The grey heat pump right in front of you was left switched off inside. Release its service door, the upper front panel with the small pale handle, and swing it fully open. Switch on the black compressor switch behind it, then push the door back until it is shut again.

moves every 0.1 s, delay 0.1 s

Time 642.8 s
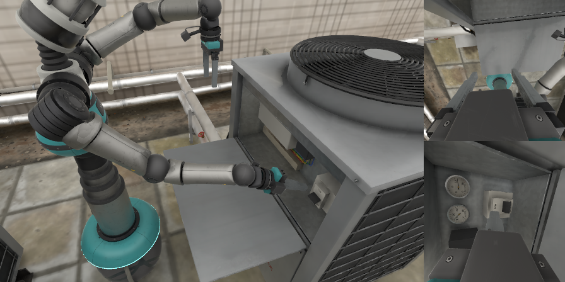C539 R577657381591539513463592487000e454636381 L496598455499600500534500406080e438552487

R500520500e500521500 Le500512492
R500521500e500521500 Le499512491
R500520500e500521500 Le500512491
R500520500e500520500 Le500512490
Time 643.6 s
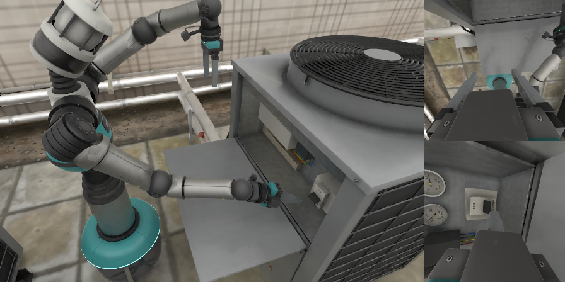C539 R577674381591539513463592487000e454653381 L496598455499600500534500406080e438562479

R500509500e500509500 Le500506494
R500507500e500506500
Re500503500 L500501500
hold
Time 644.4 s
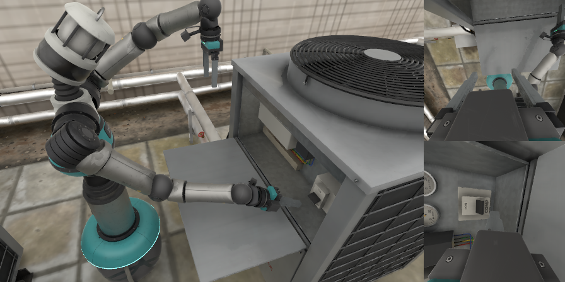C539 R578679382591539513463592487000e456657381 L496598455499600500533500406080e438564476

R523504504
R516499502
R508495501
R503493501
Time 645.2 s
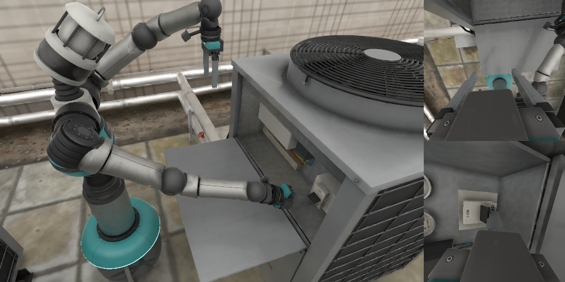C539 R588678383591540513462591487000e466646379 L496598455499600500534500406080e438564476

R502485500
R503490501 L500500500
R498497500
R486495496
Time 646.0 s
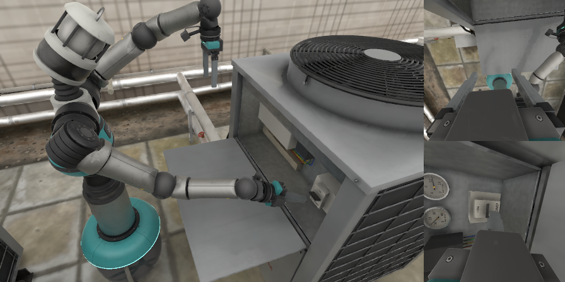C539 R577671379591539513463592487000e456657381 L495598455499600500534500406080e438564477

R450506476501497504500
R450507475501497504500
R450507474500497504500
R449507475500497504500
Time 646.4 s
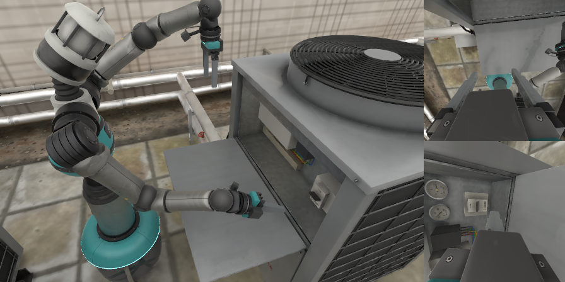C539 R556672369589543517459590486000e440668377 L496598455499600500533500406080e438564477

R450507475501497504500
R450507474501497505500
R449506474500497505500
R449506474500497504500
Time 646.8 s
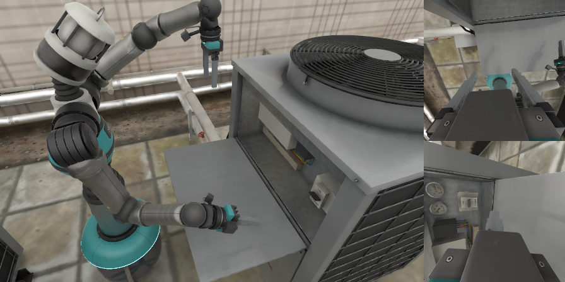C539 R535675359585548521455588485000e425673369 L496598455499600500533500406080e438564477

R449506474501497504500
R450506475501497504500
R450506475500497504500
R450506475500497504500
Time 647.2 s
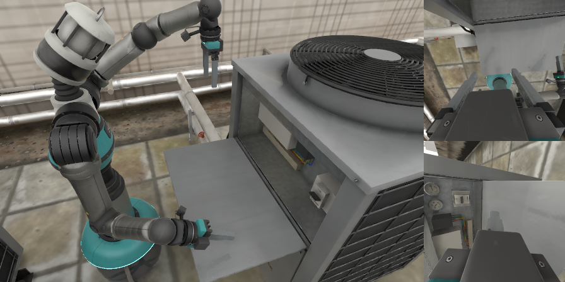C539 R513677348582552525450585484000e409675361 L496598455499600500534500406080e438564477

R451505475501497504500
R451506475501497504500e465492489
R452510476500497504500e467491493
R463522483500498503500e473493502
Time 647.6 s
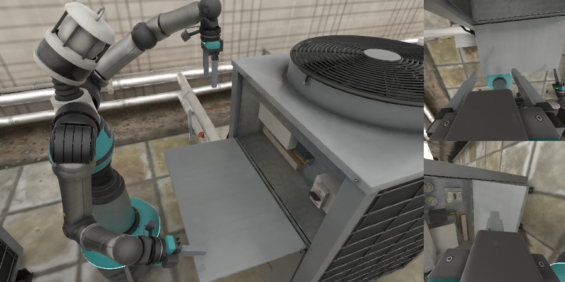C539 R492679338577557528446582482000e393672355 L496598455499600500534500406080e438564477

R475534489e481496509
R486542494e490499513
R496543498e499501511
R511536504e510504508
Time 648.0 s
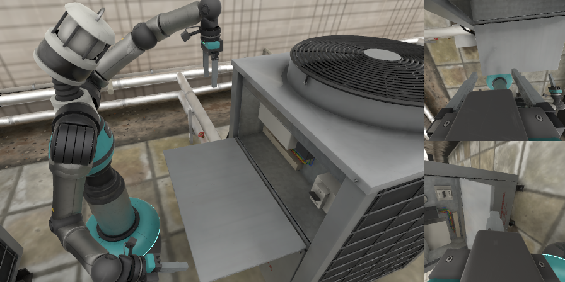C539 R480692332575558530445581481000e384670358 L496598455499600500534500406080e438565476

R524528509500500501500e520507505
R532520512
R532514512
R521507507
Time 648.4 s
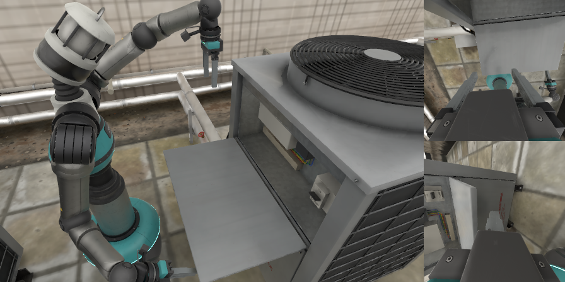C539 R488705335575559530444581481000e391672361 L496598455499600500533500406080e438564477

hold
hold
hold
R499490500500500499500
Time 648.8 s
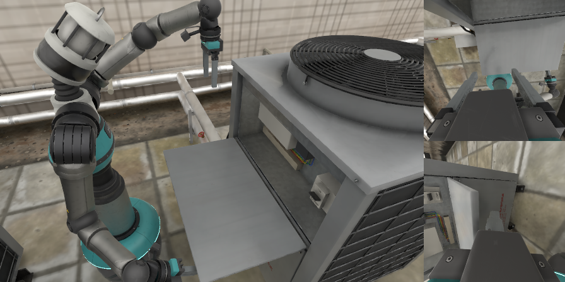C539 R494707337575559530444581481000e395673361 L496598455499600500534500406080e438564477

R499478500
R500468500501499499500
R503458500502499497500
R507447500501500496500
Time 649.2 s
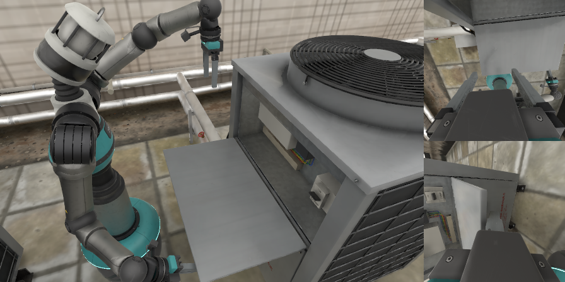C539 R493700337575559531444581481000e394673359 L496598455499600500533500406080e438565477

R510442501501500496500e512499487
R513439503502499495500e519500484
R517440504502499495500
R521441505502500495500
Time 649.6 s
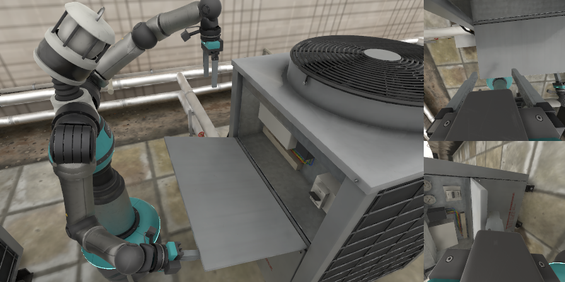C539 R496679338577555532448584482000e398673354 L496598455499600500534500406080e438564477

R524443506502500495500
R527445507503500495500
R531447508503500495500
R535449510502500495500
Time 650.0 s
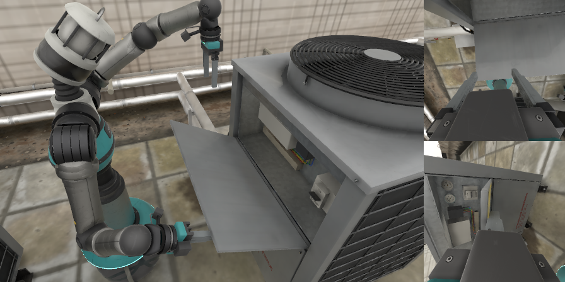C539 R505657341580550535453587484000e411671345 L496598455499600500534500406080e438564477

R538453511502499495500
R541456512502499494500
R544460513503500493500
R548464514503500493500
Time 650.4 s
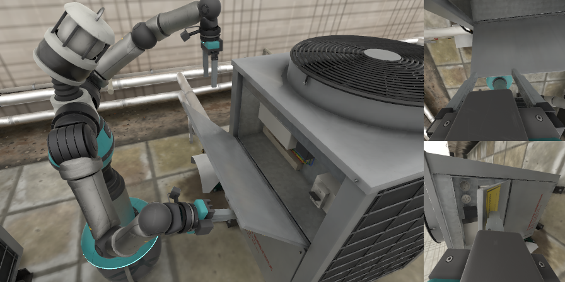C539 R519638346581545537458589485000e429665338 L495598455499600500533500406080e438564477

R550468515502500494500
R552474516502500494500e539481509
R553478517503500494500
R553484517502500495500
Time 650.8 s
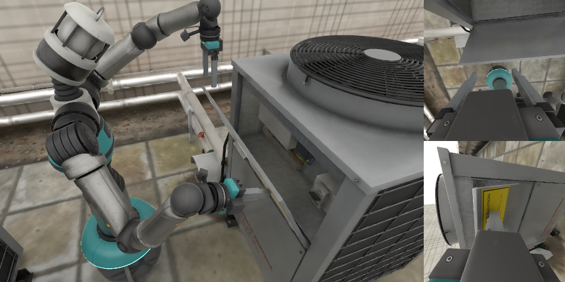C539 R538625353584537539465593487000e446656339 L495598455500600500534500406080e438564477

R551489516502500495500
R545495515502500496500
R539499513501499497500
R531502510500499498500
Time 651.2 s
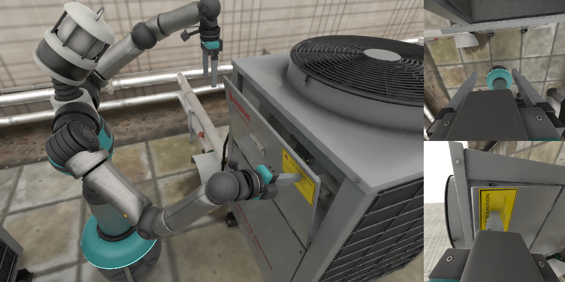C539 R558618359587529541472596491000e459649344 L495598455499600500534500406080e438564477

R525504508500500499500
R520504507501500499500
R516505506
R513504505
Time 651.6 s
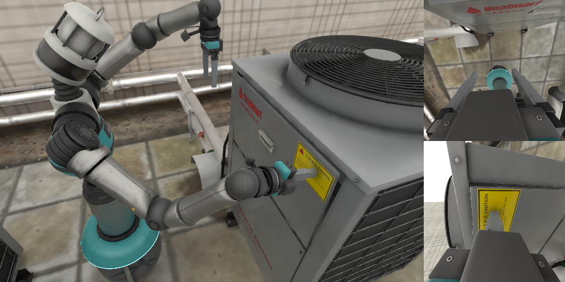C539 R568618362587526542475596491000e464645348 L495598455499600500534500406080e438564477

R507500502500500499500
R488497495
R469494486500500499540
R458491481500500500540
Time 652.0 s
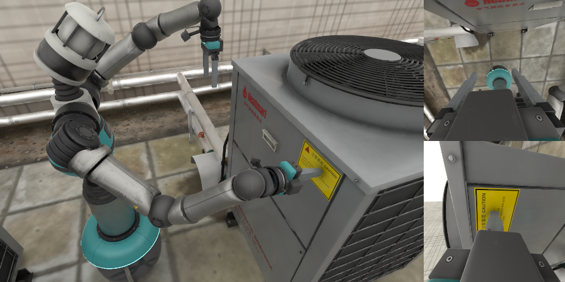C539 R569618363587526542476597491000e464645348 L496598455499600500533500406080e438564477

R457491482500500500540
R458491483500500500540
R461492484500500500540
R475495489500500501540
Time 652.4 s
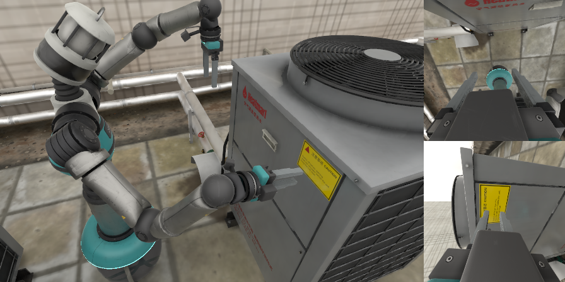C539 R551614356587525542476597491029e455651341 L496598455499600500533500406080e438564477

R491498496500500501540
R499500500500500500533
hold
hold
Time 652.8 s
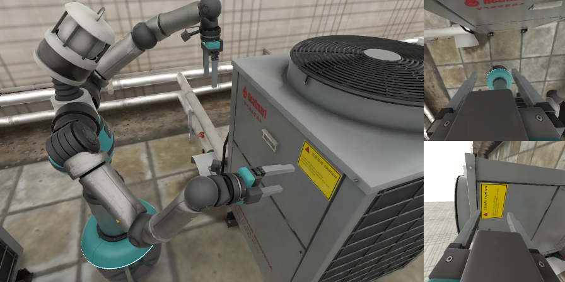C539 R545613353587526541476597491065e453652339 L496598455499600500533500406080e438564477

hold
hold
hold
hold
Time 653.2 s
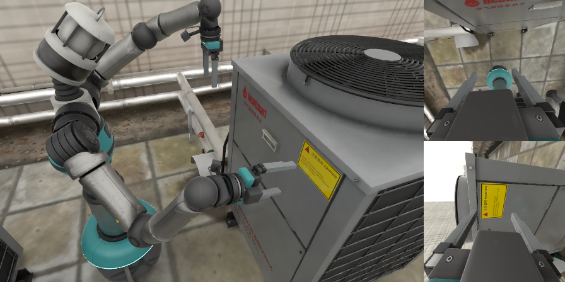C539 R545613353587525541476597491080e452652339 L496598455499600500533500406080e438564477

hold
hold
hold
hold
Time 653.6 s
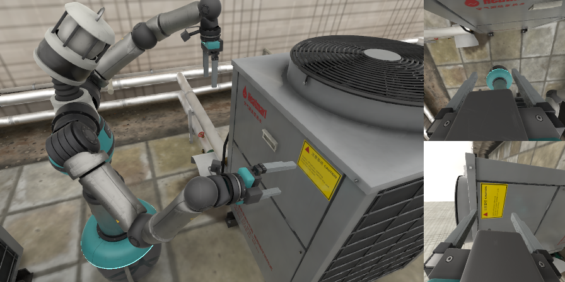C539 R545613353587525541476597491080e452652339 L496598455499600500533500406080e438564477

hold
hold
hold
hold
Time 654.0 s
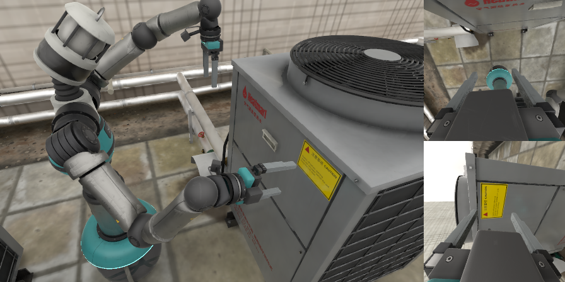C539 R545613353587525541476597491080e452652339 L496598455499600500533500406080e438564477

done
